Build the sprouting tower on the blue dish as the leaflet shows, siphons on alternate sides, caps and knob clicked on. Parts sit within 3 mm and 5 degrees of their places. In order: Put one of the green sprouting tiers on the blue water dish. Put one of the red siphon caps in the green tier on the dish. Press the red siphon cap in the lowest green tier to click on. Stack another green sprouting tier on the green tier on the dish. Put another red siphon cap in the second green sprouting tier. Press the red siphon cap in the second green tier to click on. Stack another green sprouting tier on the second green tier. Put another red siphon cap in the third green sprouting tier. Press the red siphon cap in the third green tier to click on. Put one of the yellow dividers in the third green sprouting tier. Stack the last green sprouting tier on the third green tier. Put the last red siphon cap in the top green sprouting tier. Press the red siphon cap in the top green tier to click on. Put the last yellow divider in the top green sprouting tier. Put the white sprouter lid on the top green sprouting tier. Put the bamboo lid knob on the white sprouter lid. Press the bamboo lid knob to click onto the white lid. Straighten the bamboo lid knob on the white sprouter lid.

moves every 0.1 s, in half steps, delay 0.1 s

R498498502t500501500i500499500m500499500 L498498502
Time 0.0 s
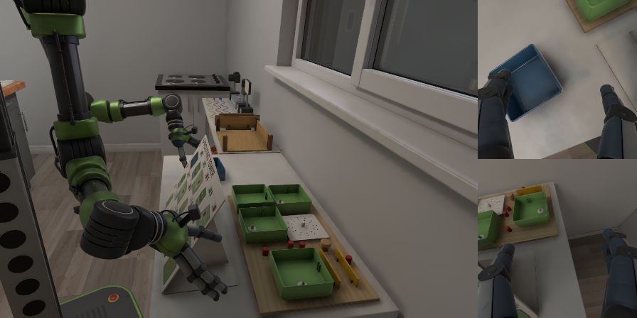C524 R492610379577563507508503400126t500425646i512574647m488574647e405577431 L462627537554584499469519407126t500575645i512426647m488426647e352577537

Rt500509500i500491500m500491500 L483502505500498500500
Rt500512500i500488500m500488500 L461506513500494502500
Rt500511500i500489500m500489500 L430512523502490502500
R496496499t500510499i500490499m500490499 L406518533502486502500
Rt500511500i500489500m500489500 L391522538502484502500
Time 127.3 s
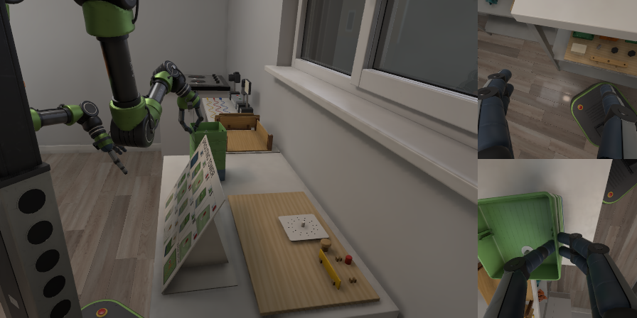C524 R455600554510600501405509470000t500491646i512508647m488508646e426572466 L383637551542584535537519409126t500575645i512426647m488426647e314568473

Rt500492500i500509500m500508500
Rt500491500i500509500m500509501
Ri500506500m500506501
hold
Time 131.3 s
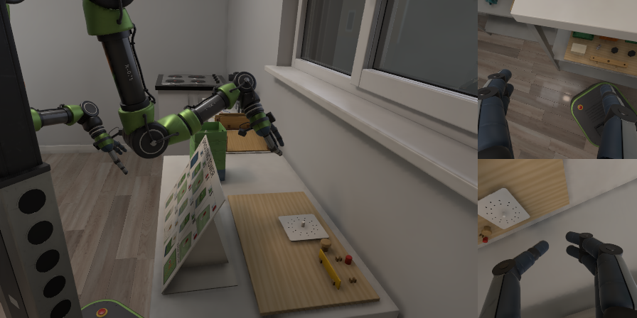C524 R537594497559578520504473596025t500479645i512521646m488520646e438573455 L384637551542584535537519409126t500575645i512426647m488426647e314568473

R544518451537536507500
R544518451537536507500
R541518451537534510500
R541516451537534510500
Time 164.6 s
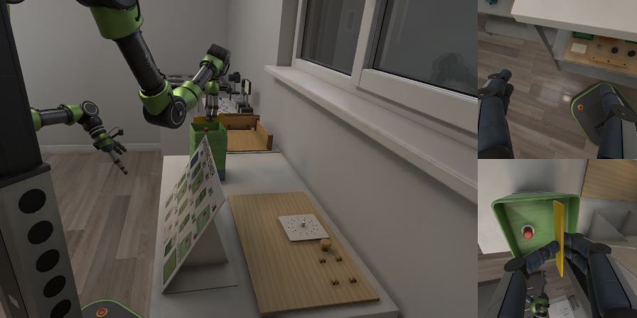C524 R473588555499595468535470411000t500496642i512510647m488510647e444563486 L383637551542584535537519409126t500575645i512426647m488426647e314568473

R497520498
R498516499
R498512499
R497508498
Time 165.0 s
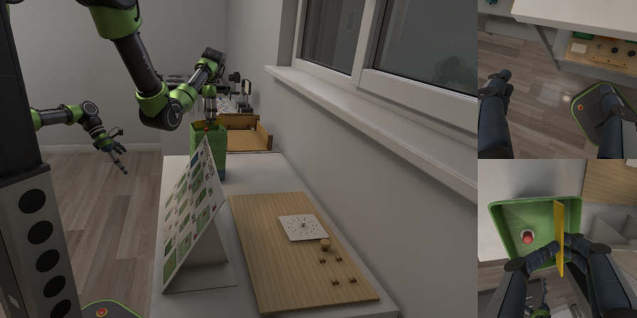C524 R473591555505595468533468411000t500496642i512510647m488510647e442564484 L383637551542584535537519409126t500575645i512426647m488426647e314568473

R497508498
R495506496
R498508499499500504500
R501512498498500509500
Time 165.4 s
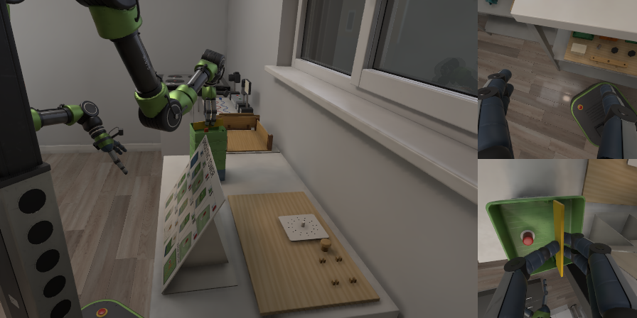C524 R472592555506595468533468411000t500496642i512510647m488510647e442564484 L383637551542584535537519409126t500575645i512426647m488426647e314568473

R503516500497500510500
R503520500497500510500
R503526500
R501532498
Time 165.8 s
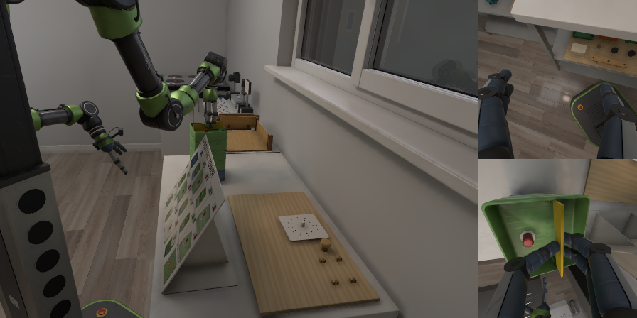C524 R473595555501594467535468412000t500496642i512510647m488510647e443564484 L383637551542584535537519409126t500575645i512426647m488426647e314568473

R500536497
R500534497
R500524497
hold
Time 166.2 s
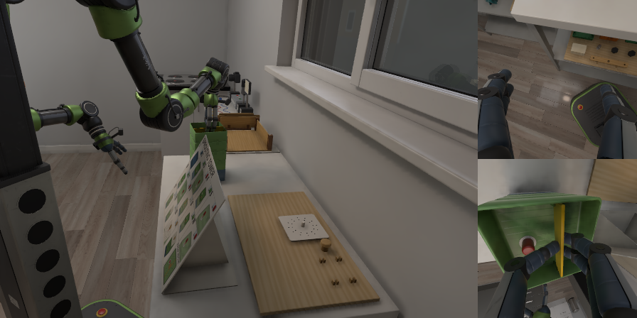C524 R473600555500594466535469412000t500496642i512510647m488510647e443564484 L383637551542584535537519409126t500575645i512426647m488426647e314568473

hold
hold
hold
Rt500510495i500487494m500486494
Rt500499500i500499500m500499500
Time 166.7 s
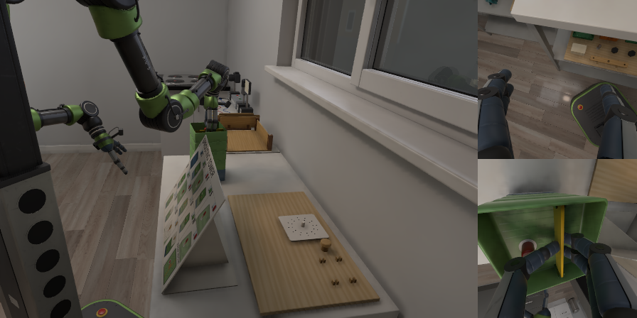C524 R473602555500594466535469412000t500496642i512510647m488510647e443564483 L383637551542584535537519409126t500575645i512426647m488426647e314568473

Rt500499500i500501500m500501500
Rt500498500i500503500m500503500
Rt500497500i500503499m500504499
Rt500492501i500506499m500507499
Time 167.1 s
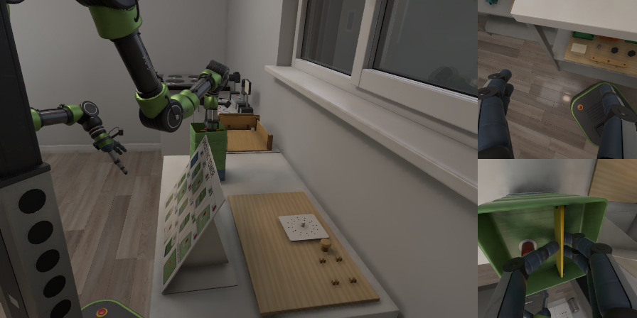C524 R473602555500594466535469412001t500494642i512513648m488512648e443564483 L383637551542584535537519409126t500575645i512426647m488426647e314568473

Rt500489502i500505499m500505499
Rt500487503i500503499
Rt500488503
Rt500488503
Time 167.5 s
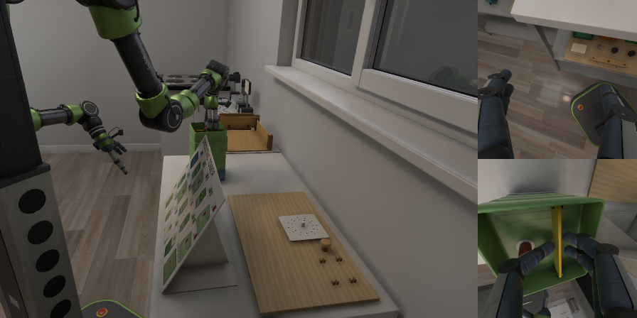C524 R473601555500594467535469412013t500487643i512518647m488517647e443564483 L383637551542584535537519409126t500575645i512426647m488426647e314568473

R499490502t500489503m500499500
R499470502t500490503
R498452499501500498500
R500440497508500496500i500499500
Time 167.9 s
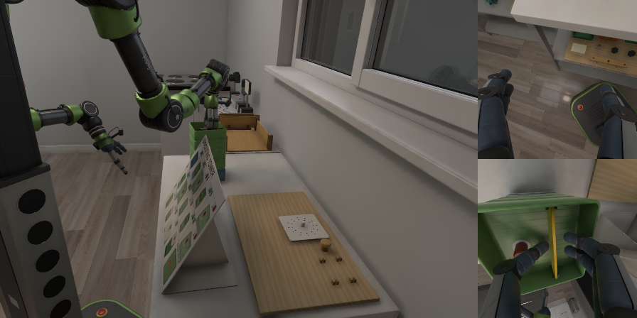C524 R473600555499594467535469412022t500478646i512518646m488517647e443564483 L384637551542584535537519409126t500575645i512426647m488426647e314568473

R506444489519500494500t500500499i500502501m500502500
R515456479530498490500t500505499
R531466465540498487500t500506499i500501500
R548474451545498483500
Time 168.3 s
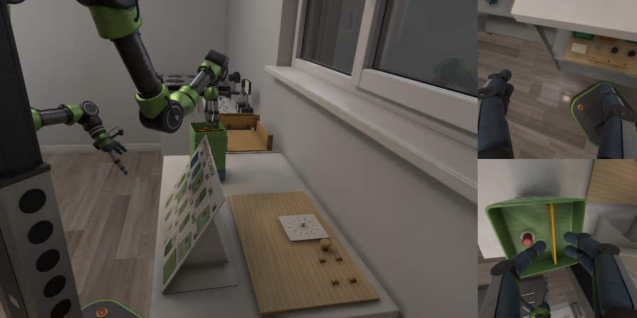C524 R474592555502597475535476410026t500475646i512518647m488518647e443565481 L383637551542584535537519409126t500575645i512426647m488426647e314568473

R569478437545498483500
R587482423543498482500
R600488412539498484500
R606494407535498483500
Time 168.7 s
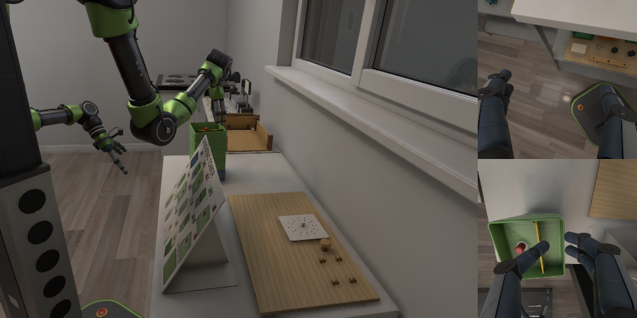C524 R484588547511599499535495406022t500480646i512518647m488519647e440570468 L383637551542584535537519409126t500575645i512426647m488426647e314568473

R610502405528498486500
R610508405521498488500
R610514405514498491500
R607522405509498492500
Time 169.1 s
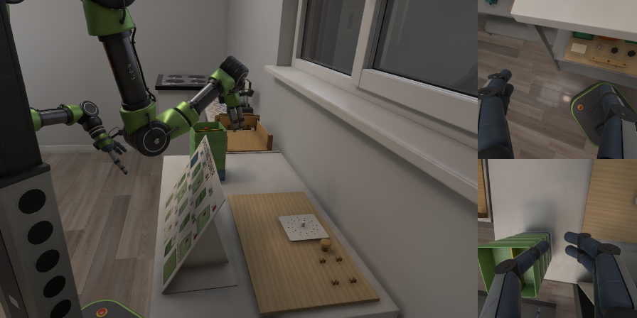C524 R501588533518597516536509407022t500480646i512518647m488519647e438572457 L383637551542584535537519409126t500575645i512426647m488426647e314568473

R606528404505498494500
R603534405501498496500
R600540405497498498500
R597546405491498498500
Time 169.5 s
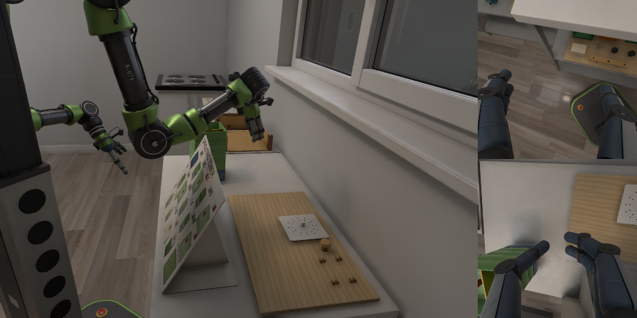C524 R519592518521595521538512408022t500480646i512518647m488519647e441572454 L384637551542584535537519409126t500575645i512426647m488426647e314568473

R595552406488498499500
R590556405486498499500
R586562404484498501500
R580566402480498503500
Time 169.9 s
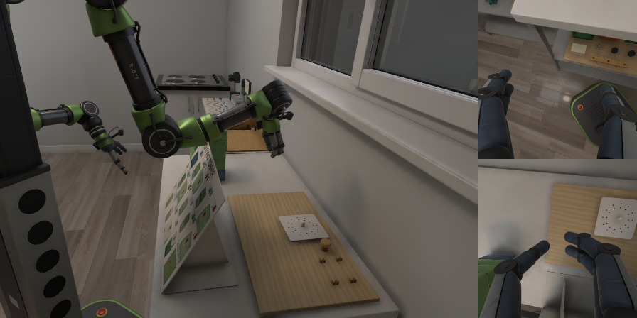C524 R534600503521596517539507408022t500480646i512518647m488519647e450570453 L384637551542584535537519409126t500575645i512426647m488426647e314568473

R574572400479498505500
R568574398478500503500
R559576397476500505500
R550576395475498504500
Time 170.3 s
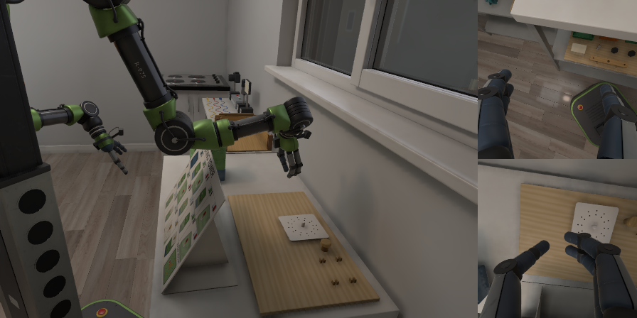C524 R547612487519598507540499408022t500480646i512518647m488519647e459567452 L384637551542584535537519409126t500575645i512426647m488426647e314568473

R541570401476498505500
R530558413479498505500
R518540436483498503500
R507520463
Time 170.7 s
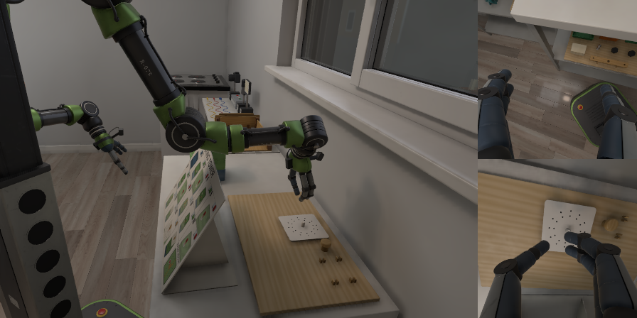C524 R555624471516599495541488410022t500480646i512518647m488519647e467564450 L384637551542584535537519409126t500575645i512426647m488426647e314568473

R500508483494500501500
hold
hold
hold
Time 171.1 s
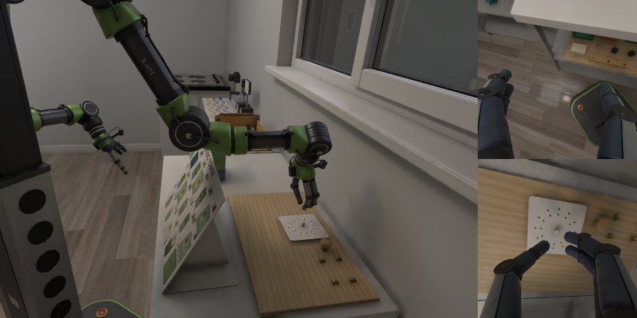C524 R556627466515598490541485410022t500480646i512518647m488519647e469563449 L384637551542584535537519409126t500575645i512426647m488426647e314568473

hold
hold
R497496500
R496494502
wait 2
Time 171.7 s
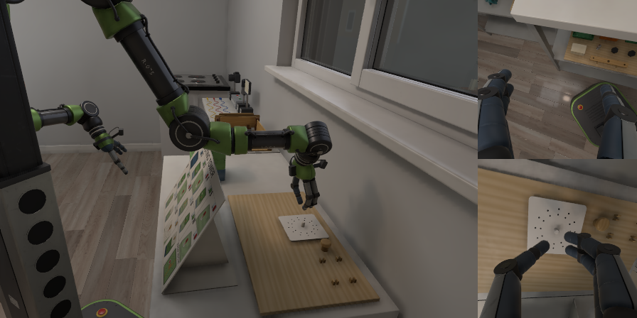C524 R556626467515598490541485410022t500480646i512518647m488519647e469563449 L384637551541584535537519409126t500575645i512426647m488426647e314568473

hold
hold
R501522498
R504548498498500499500
R505572496
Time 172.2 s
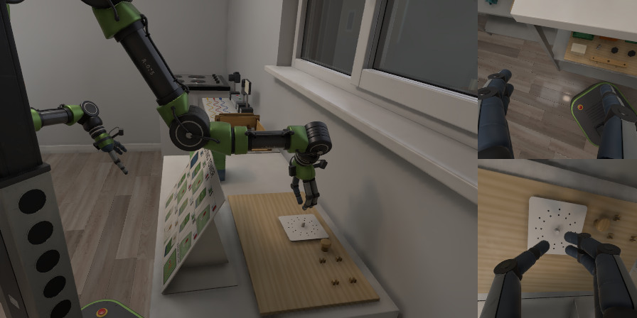C524 R556628467515598490541485410022t500480646i512518647m488519647e469563450 L384637551541584535537519409126t500575645i512426647m488426647e314568473

R508578496500498497500
R508572493
R508560493
R504538495
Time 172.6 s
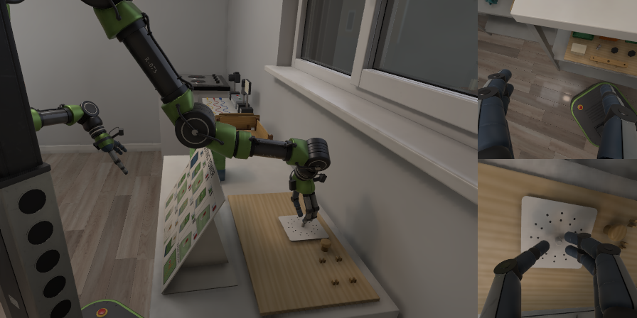C524 R558640466516598490542484411022t500480646i512518647m488519647e473561450 L384637551541584535537519409126t500575645i512426647m488426647e314568473

hold
R498504499
Rt500505500i500496500m500495500
Ri500495500m500494500
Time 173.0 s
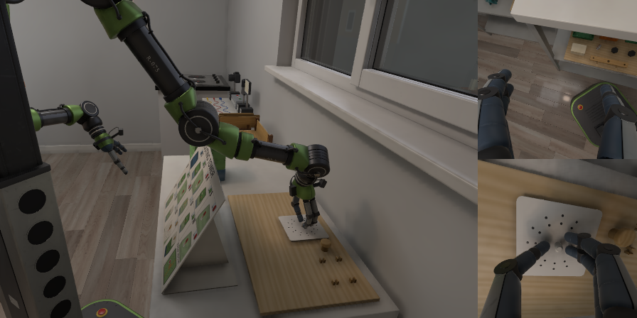C524 R559643466516598490542484411021t500480646i512518647m488519647e475559450 L383637551542584535537519409126t500575645i512426647m488426647e314568473

Rt500505500
Rt500505500i500495500m500494500
Rt500505500i500495500m500499499
Rt500505500i500495500
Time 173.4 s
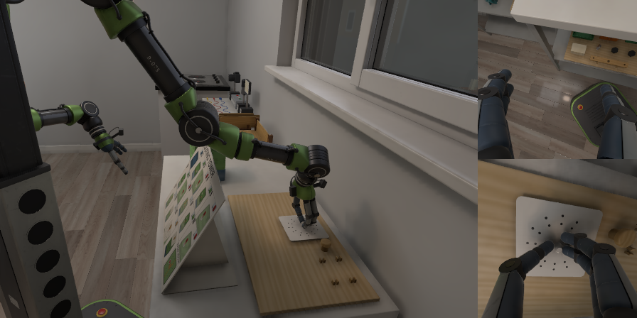C524 R559644466516598490542484411009t500487645i512513647m488513647e475559450 L384637551541584535537519409126t500575645i512426647m488426647e314568473

Rt500505500i500495500m500500499
Rt500499500i500495500
Ri500495500m500499500
Rt500505497i500497498m500495498
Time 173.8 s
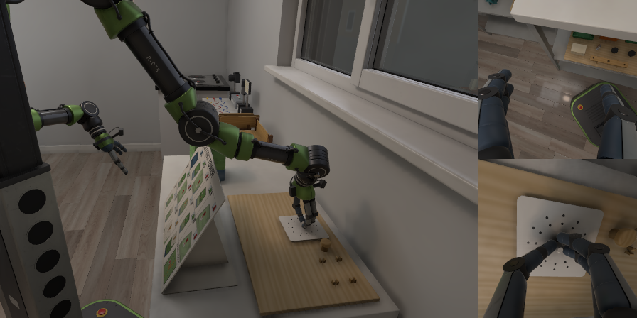C524 R559644466516598490542484411003t500490645i512507647m488515647e475559450 L384637551541584535537519409126t500575645i512426647m488426647e314568473

Rt500512495i500494496m500491497
Rt500515493i500492495m500488495
Rt500513494m500488495
Rt500511495i500495498m500487495
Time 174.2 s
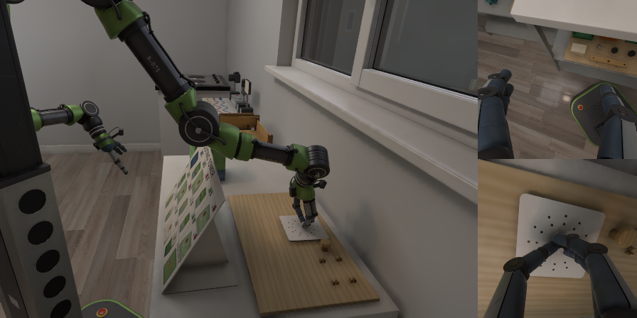C524 R559644466516598490542484411000t500493644i512502644m488514646e475559450 L384637551541584535537519409126t500575645i512426647m488426647e314568473

hold
hold
R495472506502500501500
R491446518504500501500
R482416541509498502500
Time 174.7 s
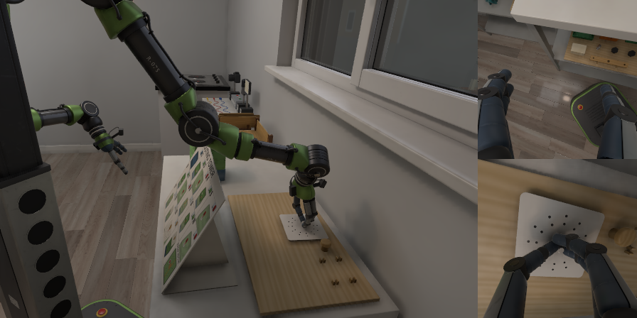C524 R559642466516598490542484411000t500494644i512502644m488514646e475559450 L384637551541584535537519409126t500575645i512426647m488426647e314568473

R470400565512498501500
R458394581512496501500
R451392590512496501500
R444396593510496503500
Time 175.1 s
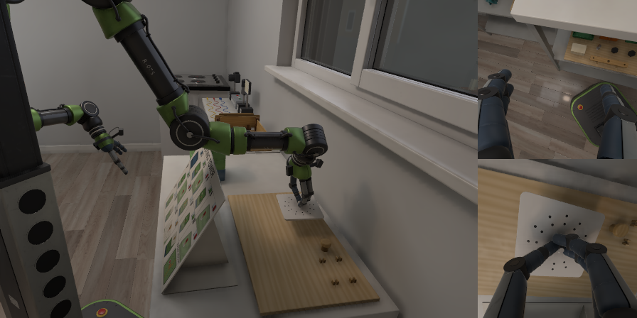C524 R554627476516599496543489410000t500494644i512502644m488514646e469563451 L384637551541584535537519409126t500575645i512426647m488426647e314568473

R440400595510496503500
R434404596512494501500
R428408594511494498500
R423410595512494497500
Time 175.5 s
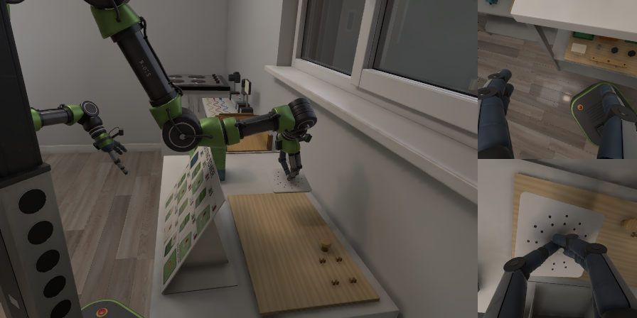C524 R545612492515599502546495411000t500494644i512502644m488514646e462566454 L384637551541584535537519409126t500575645i512426647m488426647e314568473

R417414593512494494500
R411420593509494494500
R407424593509494494500
R402430592505492496500
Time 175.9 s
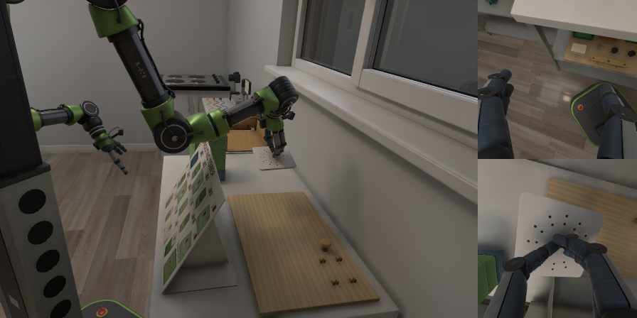C524 R533598507518598508548498412000t500494644i512502644m488514646e455568457 L384637551541584535537519409126t500575645i512426647m488426647e314568473

R399436592502492497500
R393444590500492497500t500510496m500486494
R389450590497494498500
R386456587494494498500
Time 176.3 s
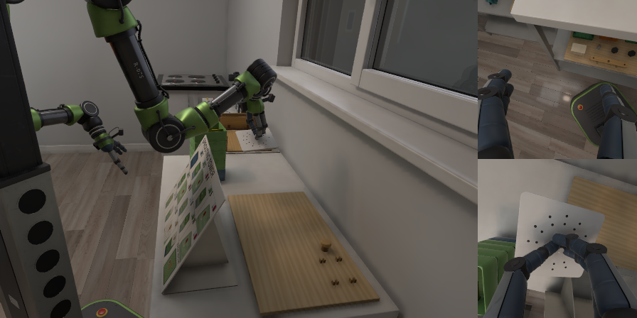C524 R517589522520598509552498415000t500494644i512502644m488514646e449570460 L384637551541584535537519409126t500575645i512426647m488426647e314568473

R381464586491494498500
R380474585487494500500
R377482586484494501500
R378492584482496504500
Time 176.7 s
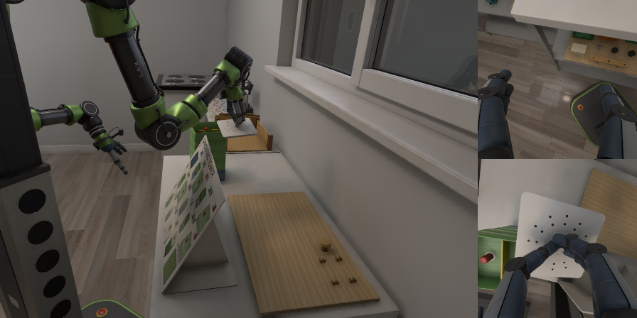C524 R498583536521598504554492416000t500494644i512502644m488514646e444570464 L383637551541584535537519409126t500575645i512426647m488426647e314568473

R381502581479496505500
R396508570481496506500
R417512555485496504500
R448508534490498503500
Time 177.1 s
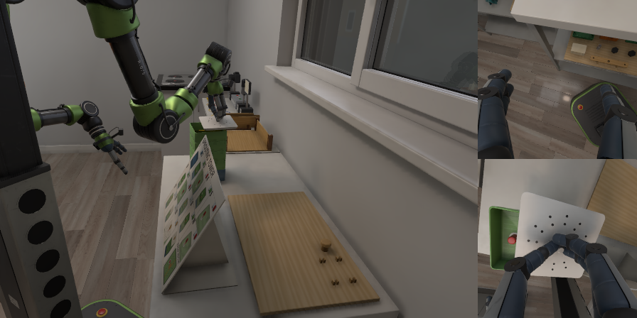C524 R480584548519598494556484419000t500494644i512502644m488514646e441569472 L383637551541584535537519409126t500575645i512426647m488426647e314568473

hold
hold
R497500498
hold
